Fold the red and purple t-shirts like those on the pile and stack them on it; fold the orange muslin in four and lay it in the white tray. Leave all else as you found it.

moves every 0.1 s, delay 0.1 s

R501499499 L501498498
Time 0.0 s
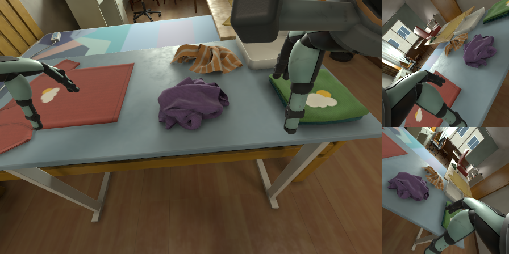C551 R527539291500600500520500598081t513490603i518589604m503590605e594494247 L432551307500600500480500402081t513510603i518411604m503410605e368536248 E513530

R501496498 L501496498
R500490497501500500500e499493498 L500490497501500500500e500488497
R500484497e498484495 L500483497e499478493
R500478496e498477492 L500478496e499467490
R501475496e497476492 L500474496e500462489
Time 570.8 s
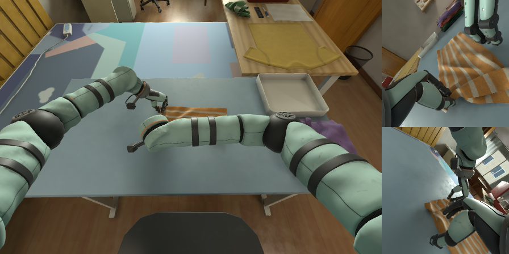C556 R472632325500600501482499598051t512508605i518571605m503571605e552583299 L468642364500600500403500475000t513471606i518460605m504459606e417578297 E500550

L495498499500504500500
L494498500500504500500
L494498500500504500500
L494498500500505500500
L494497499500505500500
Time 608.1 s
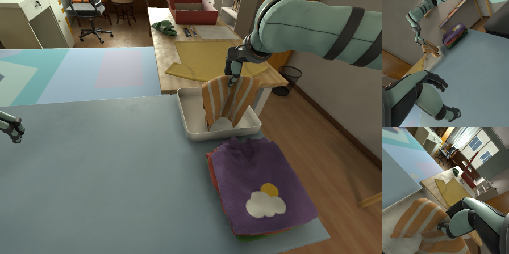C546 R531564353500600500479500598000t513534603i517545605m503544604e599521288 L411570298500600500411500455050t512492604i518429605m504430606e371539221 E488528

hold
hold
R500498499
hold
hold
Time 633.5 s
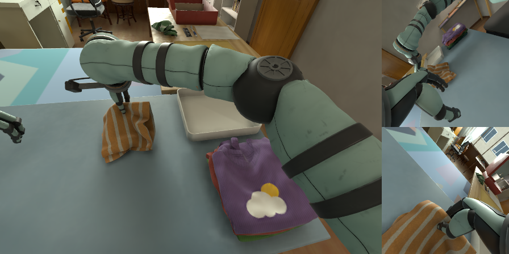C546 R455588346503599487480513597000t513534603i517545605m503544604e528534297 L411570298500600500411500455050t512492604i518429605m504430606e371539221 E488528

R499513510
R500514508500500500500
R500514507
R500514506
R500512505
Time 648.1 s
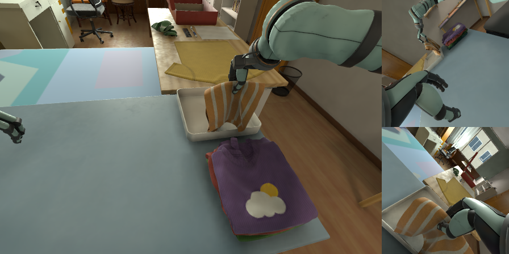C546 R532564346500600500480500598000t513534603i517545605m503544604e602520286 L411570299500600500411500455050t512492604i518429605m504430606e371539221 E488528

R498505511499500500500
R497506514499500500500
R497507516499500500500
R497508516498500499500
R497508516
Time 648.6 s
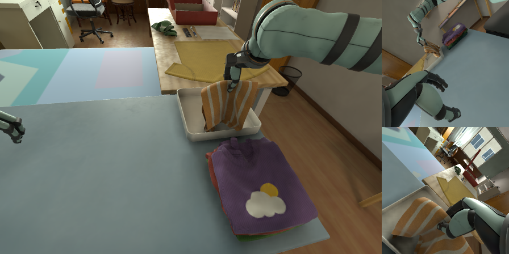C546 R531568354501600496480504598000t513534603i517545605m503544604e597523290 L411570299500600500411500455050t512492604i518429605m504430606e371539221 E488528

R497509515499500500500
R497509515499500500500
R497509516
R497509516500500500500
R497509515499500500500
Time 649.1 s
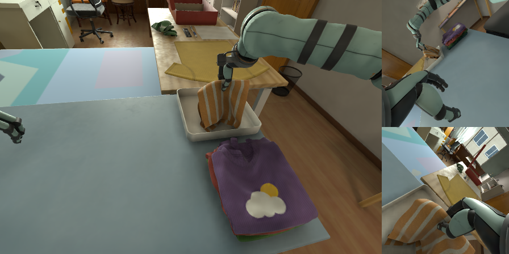C546 R529574363502600493480507598000t513534603i517545605m503544604e590527295 L411570299500600500411500455050t512492604i518429605m504430606e371539221 E488528

R498510514
R498511514500500500500
R498511514500500500500
R497511513
R497512513500500500500
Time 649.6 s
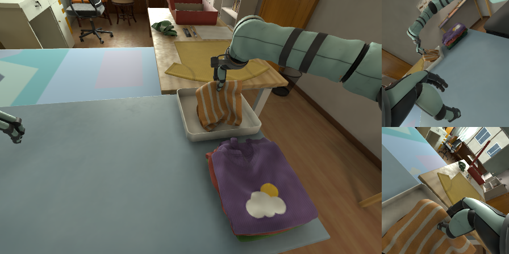C546 R527580371502600491479509597000t513534603i517545605m503544604e584532299 L411570298500600500411500455050t512492604i518429605m504430606e371539221 E488528

R498513512
R499514511500500500500
R499514511
R498515510499500500500
R499516508
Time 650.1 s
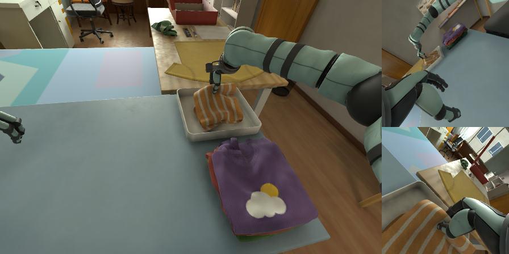C546 R526589378502599490479510597000t513534603i517545605m503544604e577538302 L411570298500600500411500455050t512492604i518429605m504430606e371539221 E488528

R499516506e487509504
R499514504
R500512503
R500510501
R501506501
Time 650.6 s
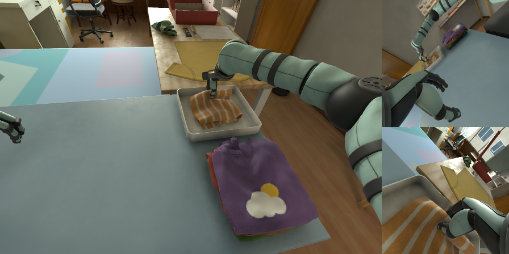C546 R525597382502599489479511597000t513534603i517545605m503544604e573542304 L411570298500600500411500455050t512492604i518429605m504430606e371539221 E488528

R501503500
hold
hold
R501498498501500500500t503524488i499482492
R501498498502500500500t502516493i500489495m501497498
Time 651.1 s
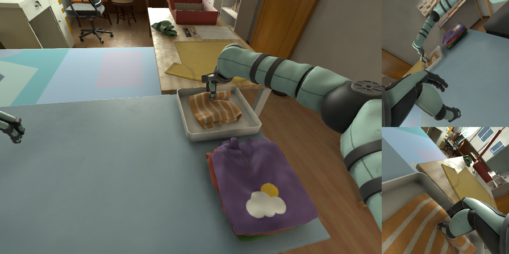C546 R525599382502599490479510597000t513534603i517545605m503544604e573542304 L411570298500600500411500455050t512492604i518429605m504430606e371539221 E488528

R501497498503500501500t500500499i500501499m501506500
R501496497t499489501i500510500m501512501
R501495497502500500500t499487501i500511500m501512501
R501494498503500500500t499487502i500511501
R501492499t500494501i500505500
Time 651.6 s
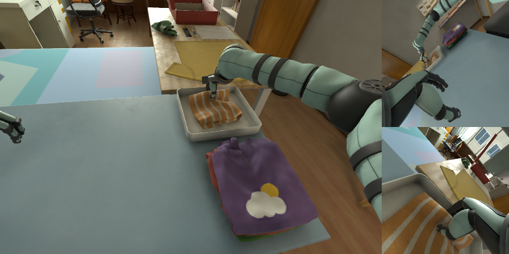C546 R525597382502600494479506598017t513525604i518554605m504555605e576541303 L411570298500600500411500455050t512492604i518429605m504430606e371539221 E488528

R501490501502500501500i500501500m500501500
R500488503502500501500i500499500
R499487504502500501500
R499489506503500500500m500499500
R499490509503500500500
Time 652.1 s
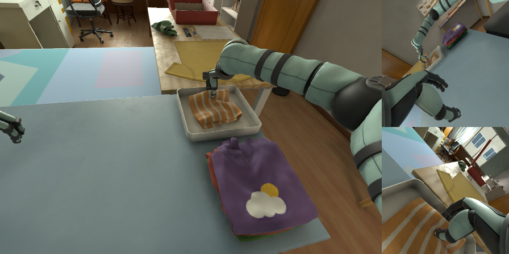C546 R524592384500600498479502598023t513522604i518557605m504557605e575540303 L411570298500600500411500455050t512492604i518429605m504430606e371539221 E488528

R498492510503500501500
R498493508504500501500
R500490505504501501500
R501486501503500501500
R502481494502500500500
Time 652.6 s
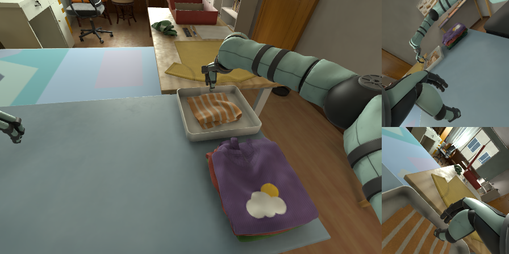C546 R523588389499600504480496598022t513522604i518556605m504556605e573539303 L411570298500600500411500455050t512492604i518429605m504430606e371538221 E488528

R503478487
R504479483499500500500
R504483483498500500500
R503490489
hold
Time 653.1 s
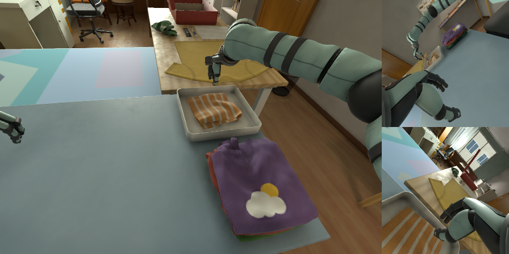C546 R525579382499600504480496598022t513522604i518556605m504556605e579533301 L411570298500600500410500455050t512492604i518429605m504430606e371539221 E488528

hold
hold
R503498497t500497500i500504500m500504500
R505498495t500491500i500509500m500509500
R508499493499500500500t500489500i500512500m500512500
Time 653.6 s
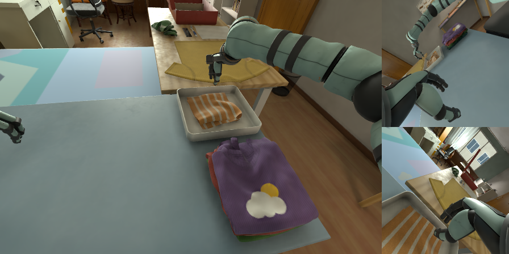C546 R525578382499600504480496598025t513520604i518558605m504558605e581533300 L411570298500600500410500455050t512492604i518429605m504430606e371539221 E488528

R511500492t500491500i500509500
R512500490
R514501490
R514502490499500500500e510499496
R513502490e510498495
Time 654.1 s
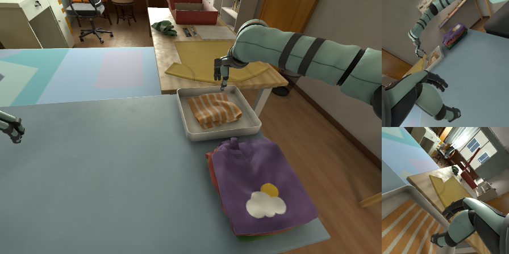C546 R531580377499600503480497598046t513510604i518569605m504569605e588532298 L411570298500600500410500455050t512492604i518429605m504430606e371539221 E488528

R512502490499500500500
R512504490
R511505491499500500500
R510505491
R510505491499500500500
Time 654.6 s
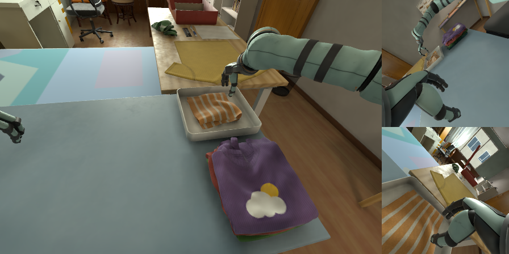C546 R537582373499600501480498598046t513510604i518569605m504569605e595532294 L411570298500600500411500455050t512492604i518429605m504430606e371539221 E488528

R509506491
R508506492499500500500
R508506492
R508507492
R508509492
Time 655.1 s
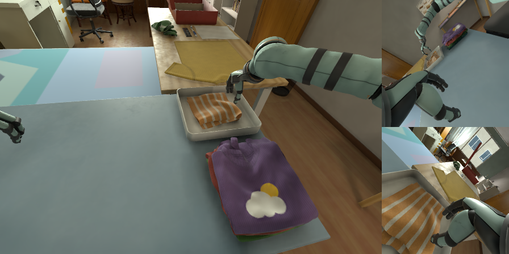C546 R542586369500600500480499598046t513510604i518569605m504569605e599533292 L411570298500600500411500455050t512492604i518429605m504430606e371539221 E488528

R507511493
R506512494
R504512495
R501512497
R500512499
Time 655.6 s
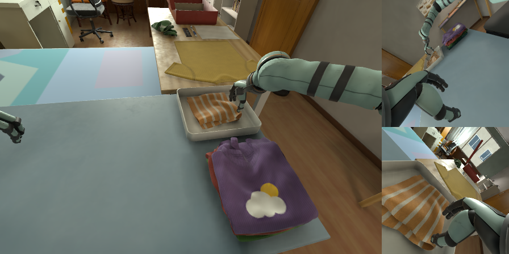C546 R545593366500600500480500598046t513510604i518569605m504569605e602535291 L411570298500600500411500455050t512492604i518429605m504430606e371539221 E488528

R501513499
R501512499
R500510498
R500507499
R500505499
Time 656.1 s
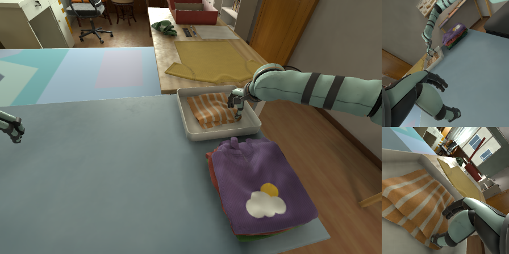C546 R545600366500600500480500598046t513510604i518569605m504569605e601538291 L411570298500600500411500455050t512492604i518429605m504430606e371539221 E488528

hold
hold
R501501499
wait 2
R501498499
R501494499t501499500
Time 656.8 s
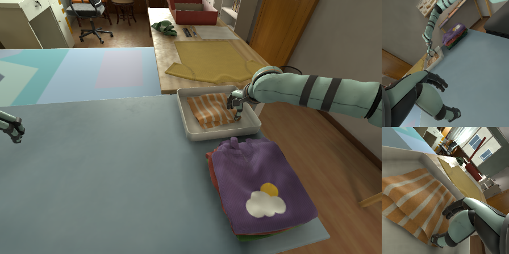C546 R545601366500600500480500598046t512510604i518569605m504569605e601539292 L411570299500600500411500455050t512492604i518429605m504430606e371539221 E488528

R501489499
R500484499
R500481499e498492500
R500479499e497489500
R499479499t499500500e496491501
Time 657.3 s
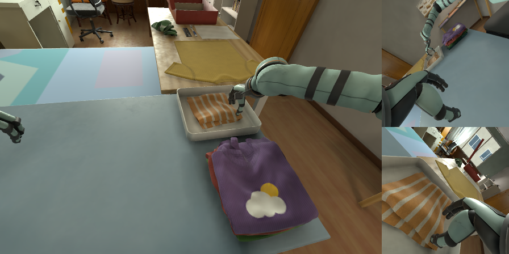C546 R545593366500600500480500598047t513510604i518569605m504569605e602534290 L411570298500600500411500455050t512492604i518429605m504430606e371539221 E488528

R498479499e496495502
R497479499e496496502
R496480499e495493502
R495479499e494494503 L500498499
R495480499e494495503
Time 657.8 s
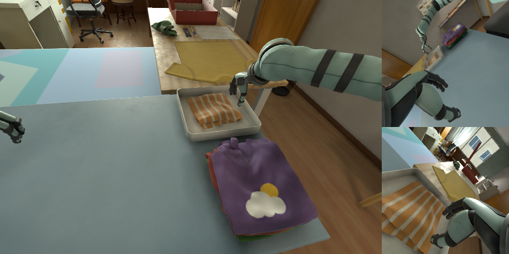C546 R543583366500600500480500598047t512510604i518569605m504569605e601530290 L411570298500600500410500455050t512492604i518429605m504430606e371539221 E488528

R494481500
R494483500
R496488499
R498491499
R499495499
